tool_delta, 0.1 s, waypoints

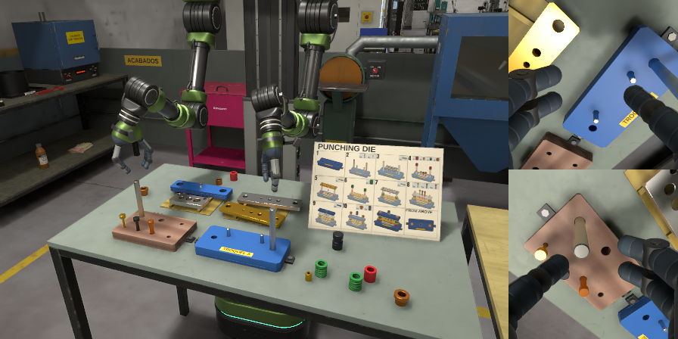R -383 458 1094, 6 99 9, 82 -9 56, 38, tips 0 -28 145, 12 27 147, -12 27 147. L 41 471 989, 0 100 1, 16 1 -99, 49, tips 0 33 145, 12 -33 147, -12 -32 146. Base. Camera 1540, -1 40 92, 100 2 0

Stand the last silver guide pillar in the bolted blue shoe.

R487487511500500500499t500500500i500500500m500499500 L530366546504500478501t500499500i500500500m500501500 B501500500
